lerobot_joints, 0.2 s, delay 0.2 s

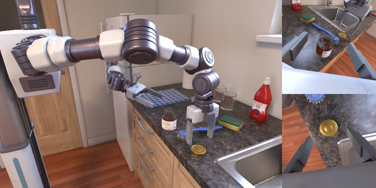R joints 103 36 -135 57 -63 28 -157, 601 -425 978, 0 0 -100, 100 1 0, 88. L joints 81 13 -124 109 30 -45 -102, 536 -171 1048, 62 -74 -26, -77 -64 0, 104. Torso joints 803. Camera 189 -880 1399, 33 87 -37, 93 -37 -3
{"right_j1.pos": 102.8, "right_j2.pos": 36.1, "right_j3.pos": -134.6, "right_j4.pos": 56.7, "right_j5.pos": -62.8, "right_j6.pos": 28.1, "right_j7.pos": -157.1, "right_grip.pos": 85, "left_j1.pos": 81.4, "left_j2.pos": 12.6, "left_j3.pos": -123.9, "left_j4.pos": 108.6, "left_j5.pos": 29.5, "left_j6.pos": -44.9, "left_j7.pos": -102.1, "left_grip.pos": 100, "t1.pos": 803.1}

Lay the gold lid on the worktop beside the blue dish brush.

{"right_j1.pos": 106.0, "right_j2.pos": 35.7, "right_j3.pos": -135.4, "right_j4.pos": 56.9, "right_j5.pos": -65.5, "right_j6.pos": 29.9, "right_j7.pos": -158.0, "right_grip.pos": 85, "left_j1.pos": 81.4, "left_j2.pos": 12.5, "left_j3.pos": -123.9, "left_j4.pos": 108.5, "left_j5.pos": 29.4, "left_j6.pos": -44.9, "left_j7.pos": -101.9, "left_grip.pos": 100, "t1.pos": 803.0}
